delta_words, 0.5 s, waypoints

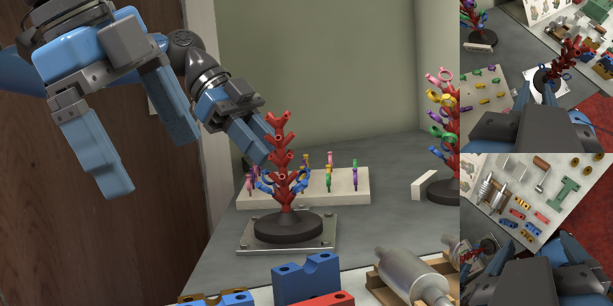R -84 137 582, 34 94 -1, -51 18 -84, 94. L 30 245 977, 52 66 -54, -69 -4 -72, 28. Base. Camera 350, -3 24 97, 99 11 0

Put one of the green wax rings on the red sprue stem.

R right 1 L right 80 down 34 away 48 tipaway 8 ccw 28 tipleft 12 B500500500
